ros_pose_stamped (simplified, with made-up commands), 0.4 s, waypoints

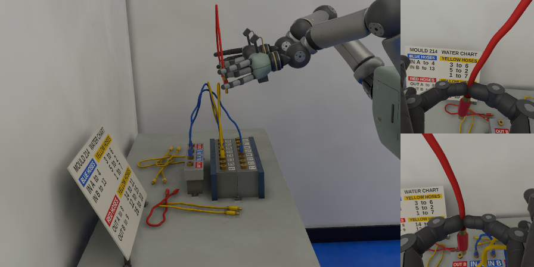R 663 -177 455, 98 1 -19, 1 -100 0, 0, tips 0 -14 131, 23 78 145, 0 3 132, -23 77 146. L 661 48 458, 98 1 -19, 1 -100 0, 0, tips 0 11 129, 23 -78 145, 0 -6 131, -23 -77 145. Base. Camera 708 1508 726, 2 -95 -30, -100 -1 -5
right_pose: {position: {x: 0.6632, y: -0.1772, z: 0.4553}, orientation: {x: -0.770, y: -0.003, z: -0.638, w: 0.001}}
right_gripper: {position: 0.0000}
right_thumb: {thumb_x: 0.0000, thumb_y: -0.0137, thumb_z: 0.1308}
right_index: {index_x: 0.0230, index_y: 0.0777, index_z: 0.1454}
right_middle: {middle_x: 0.0000, middle_y: 0.0029, middle_z: 0.1324}
right_ring: {ring_x: -0.0230, ring_y: 0.0771, ring_z: 0.1456}
left_pose: {position: {x: 0.6610, y: 0.0477, z: 0.4581}, orientation: {x: -0.772, y: -0.001, z: -0.635, w: 0.003}}
left_gripper: {position: 0.0000}
left_thumb: {thumb_x: 0.0000, thumb_y: 0.0107, thumb_z: 0.1291}
left_index: {index_x: 0.0230, index_y: -0.0784, index_z: 0.1451}
left_middle: {middle_x: 0.0000, middle_y: -0.0063, middle_z: 0.1311}
left_ring: {ring_x: -0.0230, ring_y: -0.0770, ring_z: 0.1454}
base: {forward: 0.0000, left: 0.0000, turn_left: 0.000}

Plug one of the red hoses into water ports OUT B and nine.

right_pose: {position: {x: 0.6660, y: -0.1717, z: 0.4547}, orientation: {x: -0.771, y: -0.004, z: -0.636, w: -0.001}}
right_gripper: {position: 0.0005}
right_thumb: {thumb_x: 0.0000, thumb_y: -0.0019, thumb_z: 0.1230}
right_index: {index_x: 0.0230, index_y: 0.0776, index_z: 0.1454}
right_middle: {middle_x: 0.0000, middle_y: -0.0134, middle_z: 0.1210}
right_ring: {ring_x: -0.0230, ring_y: 0.0767, ring_z: 0.1456}
left_pose: {position: {x: 0.6635, y: 0.0534, z: 0.4567}, orientation: {x: -0.773, y: -0.002, z: -0.635, w: 0.002}}
left_thumb: {thumb_x: 0.0000, thumb_y: 0.0008, thumb_z: 0.1230}
left_index: {index_x: 0.0230, index_y: -0.0784, index_z: 0.1452}
left_middle: {middle_x: 0.0000, middle_y: 0.0077, middle_z: 0.1215}
left_ring: {ring_x: -0.0230, ring_y: -0.0769, ring_z: 0.1454}
base: {forward: -0.0145, left: -0.0164, turn_left: -0.032}
